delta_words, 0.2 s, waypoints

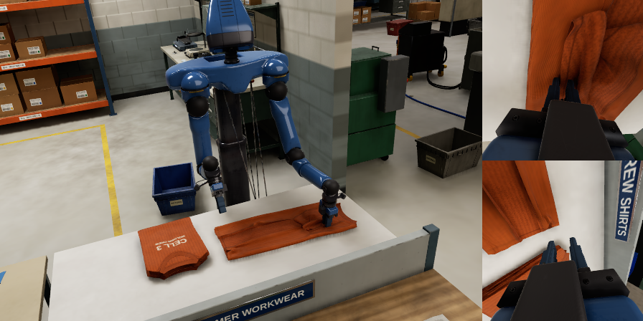R -168 1018 1540, 19 82 -54, 22 -57 -79, 29. L 328 1194 1632, -5 99 13, -34 -14 93, 15. Base. Camera 2022, -4 45 89, 100 8 0

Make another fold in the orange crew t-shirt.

R tipaway 0 L right 0 close 7
